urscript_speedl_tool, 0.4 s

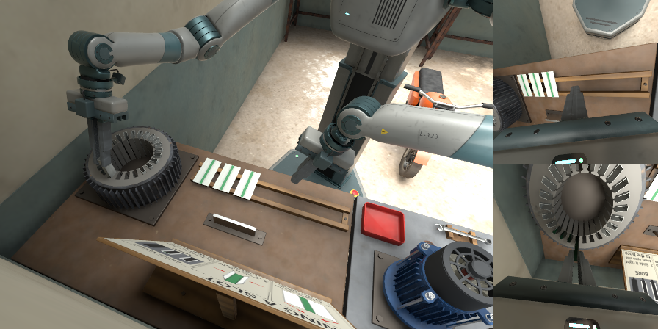R -359 496 414, -15 89 -43, 94 0 -33, 11. L 153 565 416, -31 95 11, 89 33 -32, 0. Base. Camera 670, 2 77 63, 100 -2 0

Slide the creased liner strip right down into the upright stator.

speedl(in_tool([0.029, -0.001, 0.058, -0.01, -0.04, 0.00]), a=5) # right
rq_move(234) # right
speedl(in_tool([0.000, 0.000, 0.000, 0.00, 0.00, 0.00]), a=5) # left
rq_move(255) # left
set_base([0.000, 0.000, 0.000])
